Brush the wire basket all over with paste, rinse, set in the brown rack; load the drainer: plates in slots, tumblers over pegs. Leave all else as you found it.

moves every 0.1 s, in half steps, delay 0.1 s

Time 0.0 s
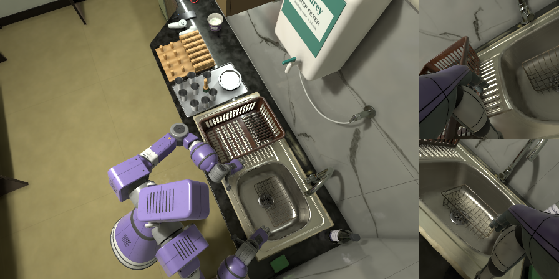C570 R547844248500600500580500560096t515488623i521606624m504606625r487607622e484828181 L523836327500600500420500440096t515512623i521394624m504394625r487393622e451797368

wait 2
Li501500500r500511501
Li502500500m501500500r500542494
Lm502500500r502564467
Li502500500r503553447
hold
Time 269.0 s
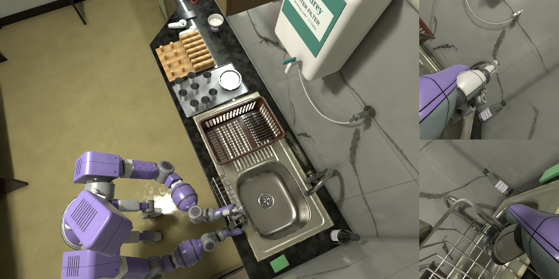C570 R530843273541505591591497459000t517550619i522563624m504555626r488562622e421834210 L529797258579496439439506421000t567406579i522461561m505462552r488464548e431819320

L510512481
L495512511
L482512536e484516534
L476512551e480518549
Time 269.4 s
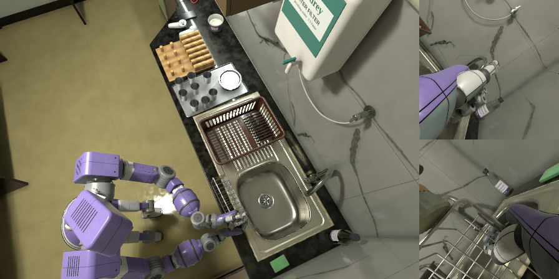C570 R530843273541505591591497459000t517550619i522563624m504555626r488562622e421834210 L530797256579495439439505421000t567406579i522461561m505462553r488464549e430820321

Rt508514493 L477512555
L476512553
L478512549
L489512528
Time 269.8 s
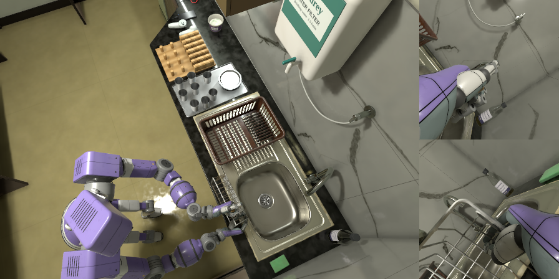C570 R530843273541505591591497459000t517550619i522563624m504555626r488562622e421834210 L525797267579494439440505421000t567406579i522461561m505462553r488464549e426823331

L502512502
L513512476
L521512459
L524512447
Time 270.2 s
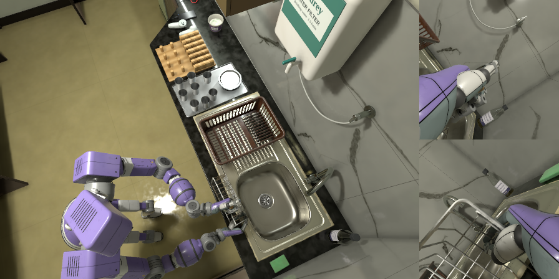C570 R530843273541505591591497459000t517550619i522563624m504555626r488562622e421834210 L525797266579494440440505420000t567406579i522461561m505462552r488464548e428822328

L525512444
L522512449e514488452
L517512460
L511512474
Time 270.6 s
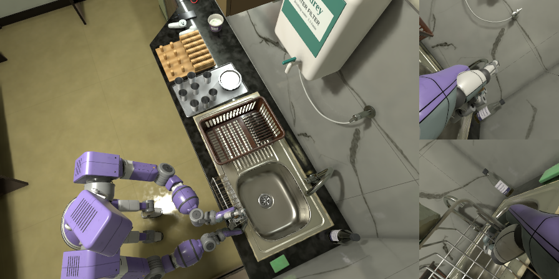C570 R530843273541505591591497459000t517550619i522563624m504555626r488562622e421834210 L530797256579495439439506421000t567406579i522461561m505462552r488464548e431818319

L505512489
hold
hold
L502502500
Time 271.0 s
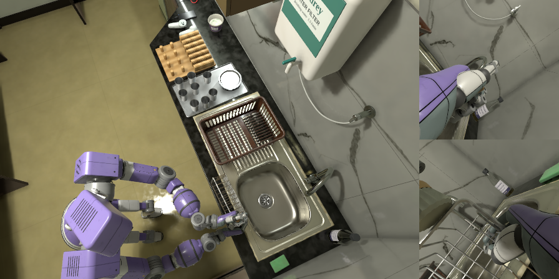C570 R530843273541505591591497459000t517550619i522563624m504555626r488562622e421834210 L531797254579495439439505421000t567406579i522461561m505462553r488464548e432818317

L506492503
L522476511
L536466518498500496500
L547488520
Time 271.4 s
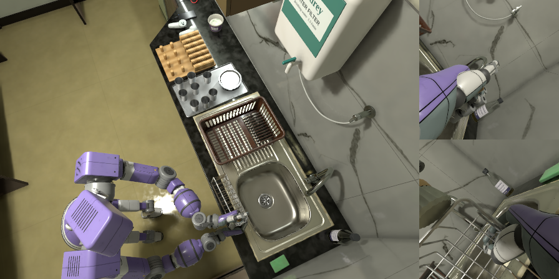C570 R531843273541505591591498459000t518550619i522563624m504555626r488562622e421834210 L534794255579494439440505420000t567406579i522461560m505462552r488464548e434815317

L551520520
L534536514
L515536506
L502526502
